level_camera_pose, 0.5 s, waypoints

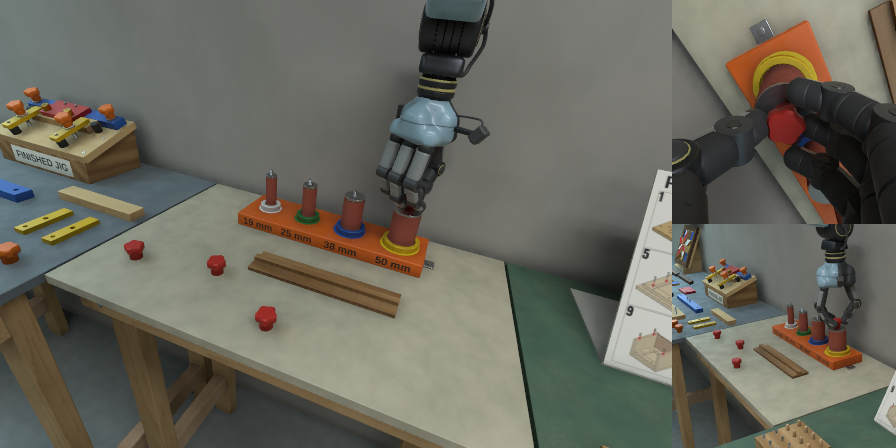R 171 245 574, 1 100 0, -75 1 -66, 23, tips 0 -23 175, 30 10 174, 0 23 178, -30 11 174. Camera 384, 6 49 87, 99 -12 0
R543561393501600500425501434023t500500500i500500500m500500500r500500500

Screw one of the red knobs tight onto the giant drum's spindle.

R542561393500600500403500523008t500524489i500496500m500481494r500496500
